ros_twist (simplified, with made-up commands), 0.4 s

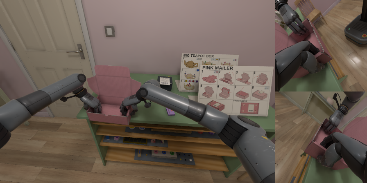R 608 34 840, 2 7 -100, 20 98 7, 20, tips 15 32 120, 26 69 123, 6 69 123, -15 70 122. L 635 256 818, 2 16 -99, 12 98 16, 4, tips 13 -35 122, 24 -54 123, 6 -57 122, -13 -57 120. Base. Camera 135 -3 1322, 82 -2 -57, -3 -100 0

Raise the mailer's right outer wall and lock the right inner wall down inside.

right_twist: {linear: {x: 0.002, y: 0.012, z: -0.027}, angular: {x: -0.19, y: 0.04, z: 0.00}}
right_gripper: {position: 0.014}
right_thumb: {thumb_x: 0.002, thumb_y: -0.017, thumb_z: 0.009}
right_index: {index_x: 0.001, index_y: 0.004, index_z: 0.003}
right_middle: {middle_x: 0.000, middle_y: 0.003, middle_z: 0.001}
right_ring: {ring_x: 0.000, ring_y: -0.006, ring_z: -0.002}
left_twist: {linear: {x: -0.001, y: 0.003, z: -0.001}, angular: {x: 0.00, y: 0.00, z: 0.00}}
left_gripper: {position: 0.000}
left_thumb: {thumb_x: 0.000, thumb_y: 0.000, thumb_z: 0.000}
left_index: {index_x: 0.000, index_y: 0.000, index_z: 0.000}
left_middle: {middle_x: 0.000, middle_y: 0.000, middle_z: 0.000}
left_ring: {ring_x: 0.000, ring_y: 0.000, ring_z: 0.000}
cmd_vel: {linear: {x: 0.000, y: 0.000}, angular: {z: 0.000}}
